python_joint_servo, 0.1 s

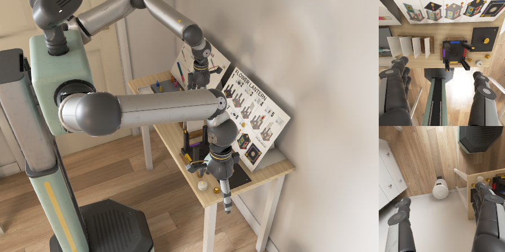R joints -5 127 -3 105 -70 33 22, 413 -533 353, 0 0 -100, 0 100 0, 126, tips 0 -75 145, 23 74 147, 0 74 147, -23 74 147. L joints 117 2 -117 81 -69 30 -102, 561 -13 281, 0 0 -100, 0 -100 0, 126, tips 0 76 145, 23 -74 147, 0 -74 147, -23 -74 147. Torso joints 759. Base. Camera 107 -1135 1209, 25 70 -67, 94 -34 0
right.servo_j([-0.084, 2.215, -0.061, 1.838, -1.222, 0.574, 0.380])
right.gripper.move(0.126)
right.move_thumb(0.000, -0.075, 0.145)
right.move_index(0.023, 0.074, 0.147)
right.move_middle(0.000, 0.074, 0.147)
right.move_ring(-0.023, 0.074, 0.147)
left.servo_j([2.034, 0.041, -2.041, 1.420, -1.197, 0.523, -1.774])
left.gripper.move(0.126)
left.move_thumb(0.000, 0.076, 0.145)
left.move_index(0.023, -0.074, 0.147)
left.move_middle(0.000, -0.074, 0.147)
left.move_ring(-0.023, -0.074, 0.147)
torso.move(0.759)
base.move(0.000, 0.000, 0.000)

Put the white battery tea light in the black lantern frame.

right.servo_j([-0.080, 2.216, -0.060, 1.843, -1.224, 0.573, 0.383])
left.servo_j([2.035, 0.046, -2.039, 1.426, -1.196, 0.520, -1.773])
base.move(0.027, -0.051, -0.035)
